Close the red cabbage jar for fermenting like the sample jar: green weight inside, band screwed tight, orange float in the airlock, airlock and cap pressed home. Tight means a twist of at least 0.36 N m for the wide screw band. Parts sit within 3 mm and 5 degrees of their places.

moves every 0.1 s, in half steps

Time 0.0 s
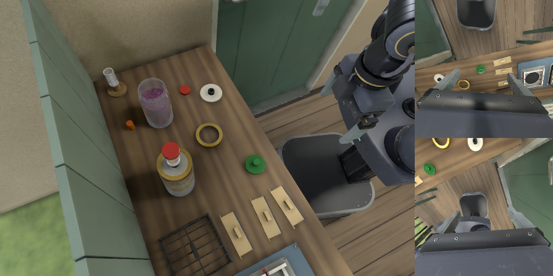C564 R564605405500600500487500599110e633558440 L567616322500600500513500401110e640558295

R502502501 L502502501
B502499504
B507496513
B514493526
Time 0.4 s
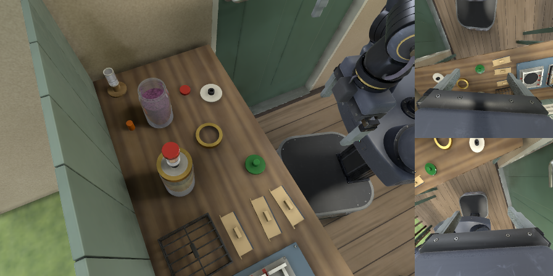C564 R561605403500600500485500599110e631558440 L567616320500600500515500401110e640558295

B521490538
B528487549
B533485560
B537483567
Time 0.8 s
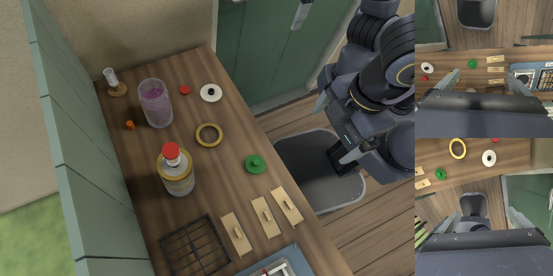C564 R544605389500600500470500595110e609558437 L562616309500600500531500405110e639558295

B540482573
B542482575
B543482576
B542482576
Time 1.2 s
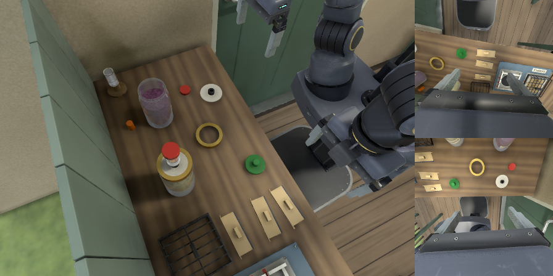C564 R523605365500600500449500586110e576558427 L558616291500600500551500414110e637558295

B540482573
B535484564
B531486556
B525488546
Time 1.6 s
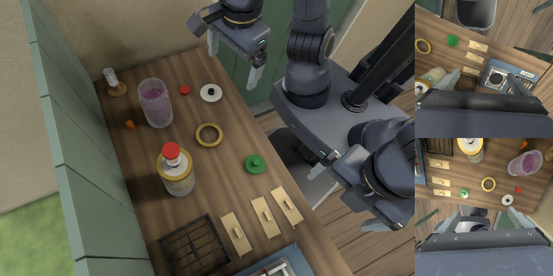C564 R510606342500600500434500575110e550558412 L559616276500600500566500425110e635558294

B519491535
B513494523
hold
hold
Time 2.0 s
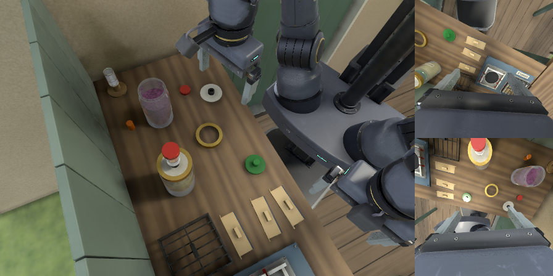C564 R507606335500600500430500571110e541558405 L559616271500600500570500429110e634558294

hold
hold
hold
R509518498500500500460
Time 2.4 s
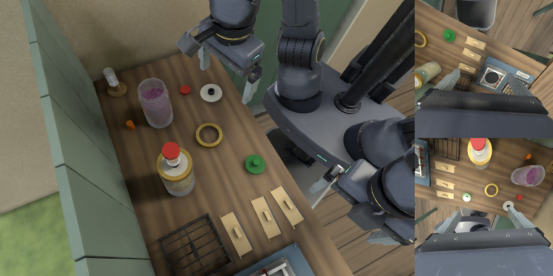C564 R507605335500600500430500571110e541558405 L559616271500600500570500429110e634558294

R516538494500500500460
R528566489500500500460
R535588484
R542602482498500499460
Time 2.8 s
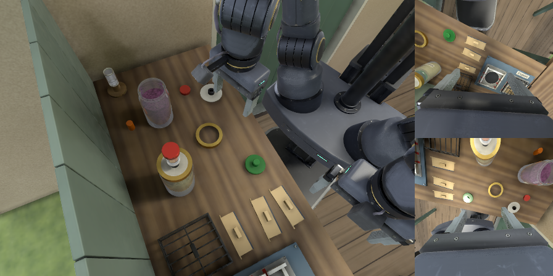C564 R512618333500600500430500572080e541557405 L559616271500600500570500429110e634558294

R542606480498500499462
R542606480
R542604482
R542602482
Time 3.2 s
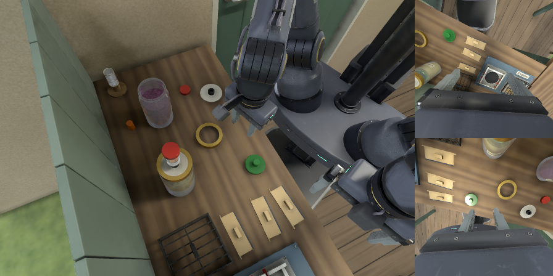C564 R521641329500600500430500572042e539558400 L559616271500600500570500429110e634558294

R542604482
R542604482
R542606480
R540602481
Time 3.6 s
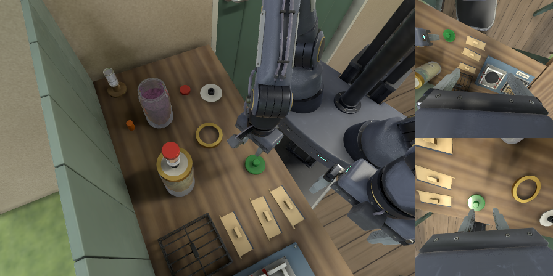C564 R531666324500600500430500572042e534560388 L559616271500600500570500429110e634558294

R538594483
R530574487
R521550491
R509524496
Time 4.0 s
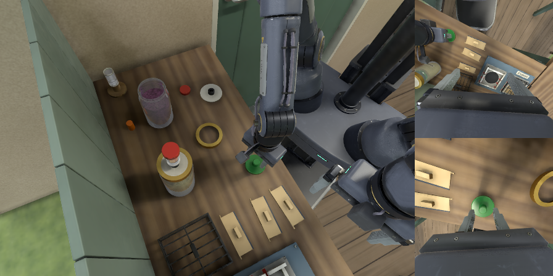C564 R536679321500600500430500572042e531563374 L559616271500600500570500429110e634558294

hold
hold
R502514501
R502528499
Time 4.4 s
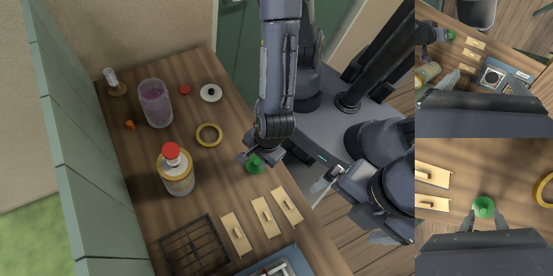C564 R537682321500600500430500572042e531564372 L559616271500600500570500429110e634558294

R502534499
R502530501
R501520502
hold
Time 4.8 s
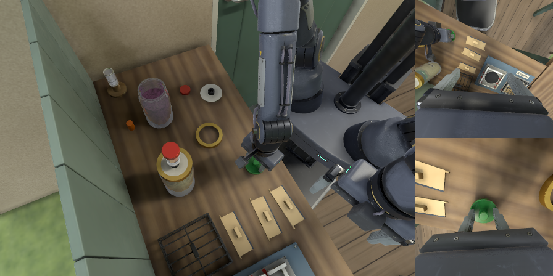C564 R537687321500600500430500572042e530566367 L559616271500600500570500429110e634558294

hold
R500500500499500502460
R500500500499500502460
R502502501500500500460
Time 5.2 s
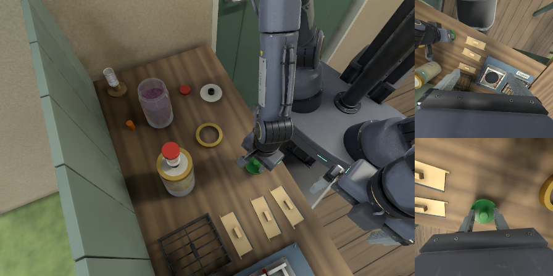C564 R537687321500600500430500572038e531566367 L559616271500600500570500429110e634558294

hold
R502502501500500500469
hold
hold
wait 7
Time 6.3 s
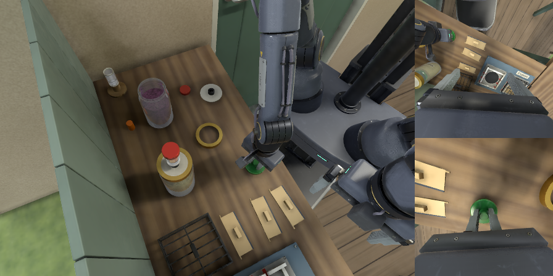C564 R537687321500600500430500572021e530566367 L559616271500600500570500429110e634558294

R501486502
R497468503
R478448515
R454434527
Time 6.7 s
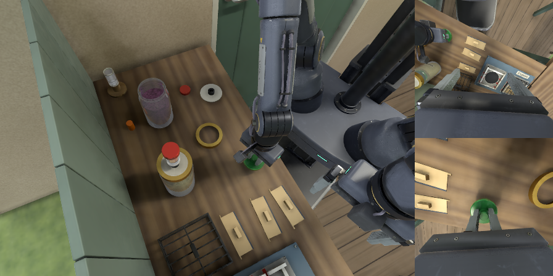C564 R535681322500600500430500571021e531564374 L559616271500600500570500429110e634558294

R441428536
R436430539
R432430538
R430430540
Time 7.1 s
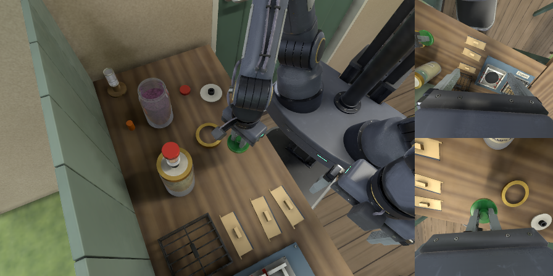C564 R520663331500600499430501572021e533560391 L559616271500600500570500429110e634558294

R430430540
R429430542
R427436541
R424442544
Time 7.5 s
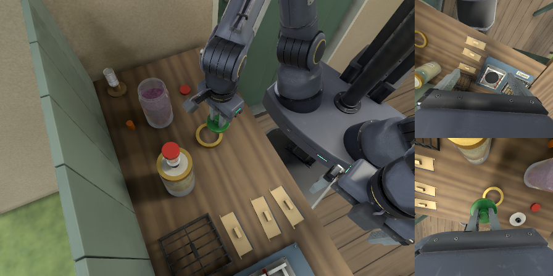C564 R504649339500600499430501572021e537559402 L559616271500600500570500429110e634558294

R419454547
R413460550
R413474550
R410484551
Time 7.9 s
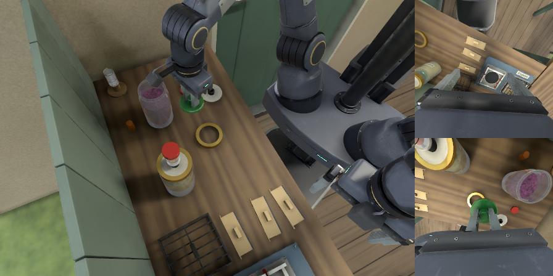C564 R485641350500600500430501572021e537559405 L559616271500600500570500429110e634558294

R408492552
R408498552
R410500551
R417500549
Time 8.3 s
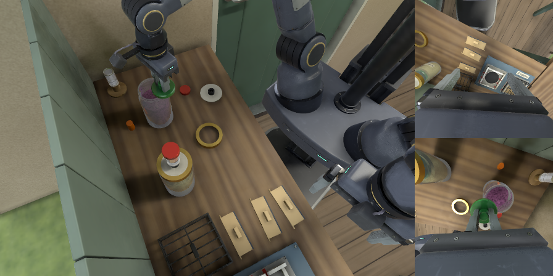C564 R465640361500600500430500572021e530562402 L559616271500600500570500429110e634558294

R439500538
R460502525
R481502510
R495500503
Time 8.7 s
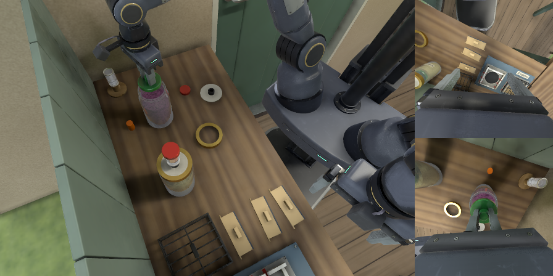C564 R457640365500600500430500572021e525564400 L559616271500600500570500429110e634558294

hold
hold
hold
hold
R502514501
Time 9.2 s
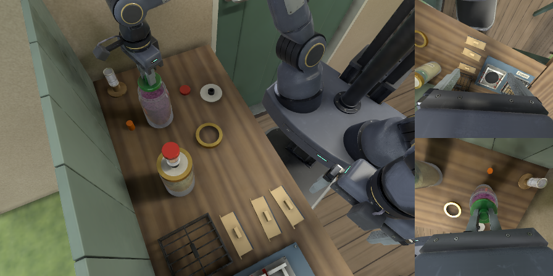C564 R457640365500600500430500572021e525564400 L559616271500600500570500429110e634558294

R501530498
R501552498
R502566501
R501564502
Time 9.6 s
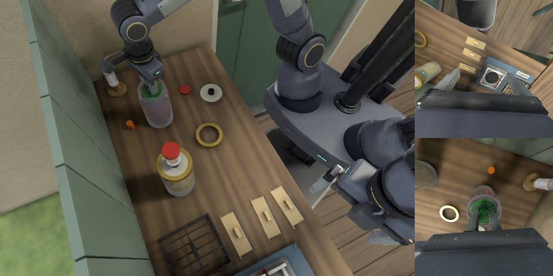C564 R457650365500600500430500572021e523565399 L559616271500600500570500429110e634558294

R502554501
R502542501
R502528501
hold
